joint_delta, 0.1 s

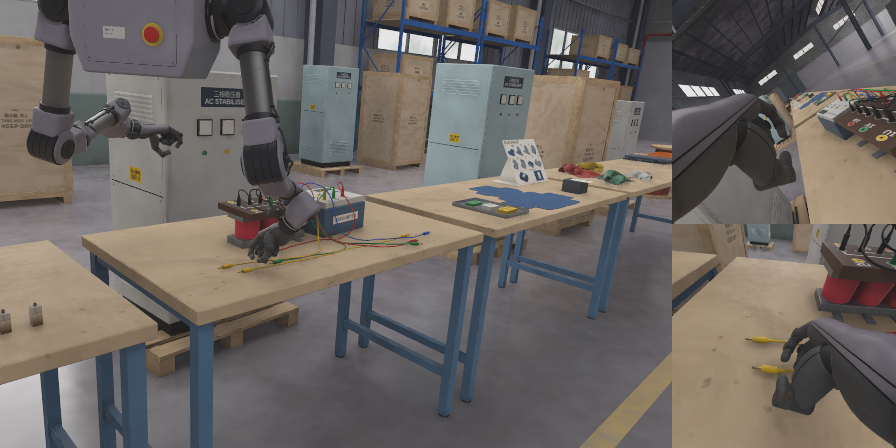R joints -26 14 98 55 -65 -41, 201 -211 31, -37 32 -87, 79 60 -11, 10, tips 15 29 108, 22 64 109, 5 44 74, -11 40 66, -27 38 59. L joints -3 13 113 62 -51 -45, 512 172 285, 43 -43 -80, -61 51 -60, 10, tips 15 -29 108, 22 -64 109, 5 -44 75, -11 -40 66, -27 -37 59. Torso joints 710. Base. Camera -1229 -610 552, 96 12 -26, 14 -99 7

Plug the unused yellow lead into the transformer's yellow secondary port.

R505491486498499486501t501500500i500500500m500500500r500500500l500500500 L500500500501500500501t500500500i500500500m500500500r500500500l499500500 B500500500
